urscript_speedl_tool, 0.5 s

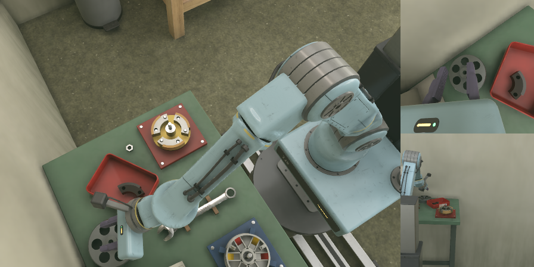R -196 765 111, -80 58 -14, -12 8 99, 38. Camera 1692, 0 92 39, 100 -1 0

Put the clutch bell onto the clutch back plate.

speedl(in_tool([-0.045, -0.004, 0.040, 0.00, 0.03, -0.14]), a=5)
rq_move(121)
